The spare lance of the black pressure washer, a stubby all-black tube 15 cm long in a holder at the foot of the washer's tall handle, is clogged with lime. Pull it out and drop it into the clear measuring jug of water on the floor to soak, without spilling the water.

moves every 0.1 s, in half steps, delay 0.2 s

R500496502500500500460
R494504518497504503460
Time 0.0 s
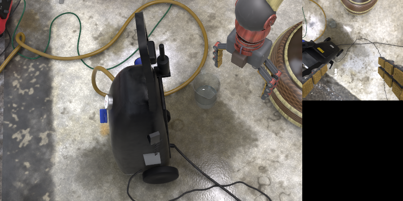C562 R534767397500600500579500439132e593630451

R484518543490512511460
R474532570487518516500
R467540584486522518460
R463544592486524518460
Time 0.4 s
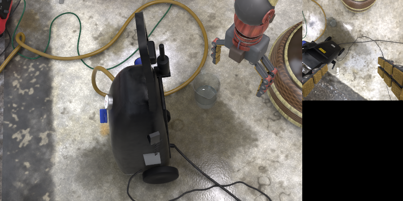C562 R531771404494600495575501434124e592628455

R461546592486524518460
R459546593486524518460
R459548591486524518460
R457548591488524519460
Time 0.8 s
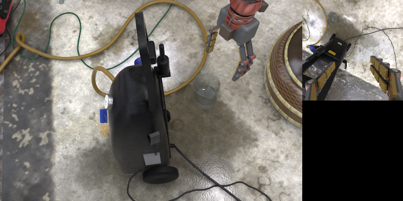C562 R523781422481597487563502422089e588629464

R454548590488524519464
R451548586488524519500
R449550587488524519500
R443552584488524519500
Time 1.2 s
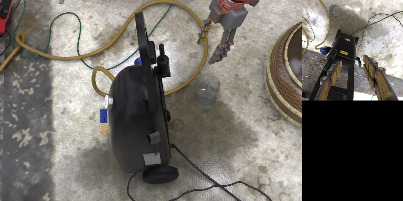C562 R513791440466593484548502412052e582635472

R435554580489522521500
R434548558491520521500
R440538533491516521500
R458522513494510516500
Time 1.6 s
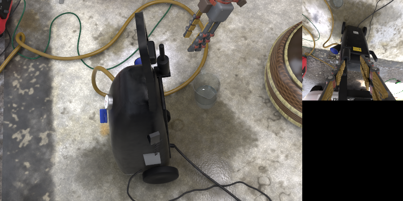C562 R501802454452586483534500406044e573647479

R483508504496504509500
R496498501499500504500
hold
hold
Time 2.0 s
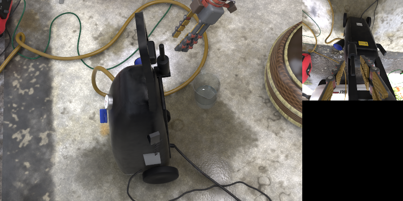C562 R495806456446582482530500405044e570652480

hold
hold
R504494499
R504492499
hold
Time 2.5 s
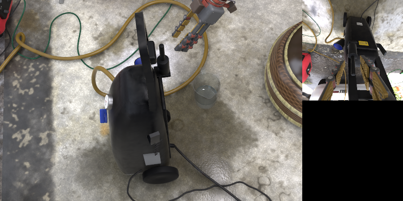C562 R495806456445582482530500405044e570652480

hold
hold
R478508493500500500489
R455518484
R437526479
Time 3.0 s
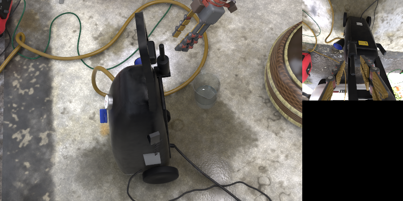C562 R495805456445582482530500405044e569653480

R439524480
R453516485
R471506491500500502460
R489500497
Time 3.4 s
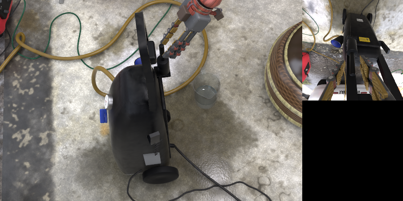C562 R483811452446582483530500405036e564661478

R498496499
hold
hold
hold
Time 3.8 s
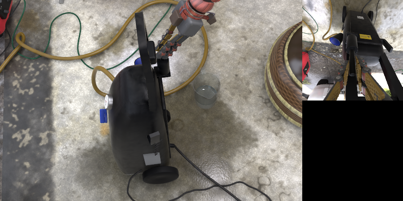C562 R480812451446582483530500405015e564663478

hold
hold
hold
R502496501
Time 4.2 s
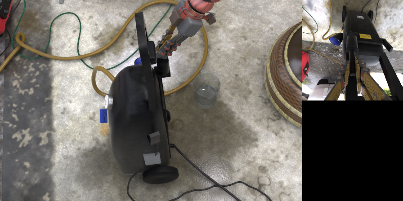C562 R480812451445582483530500405014e564663478

hold
hold
R502484501
R502472501
R502456501
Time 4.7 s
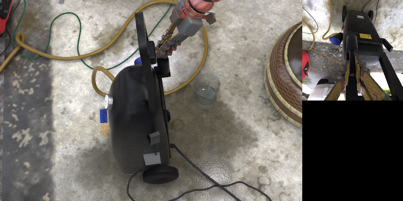C562 R480812451445582483530500405014e564662478

R502452501
R500464500
R502484501
hold
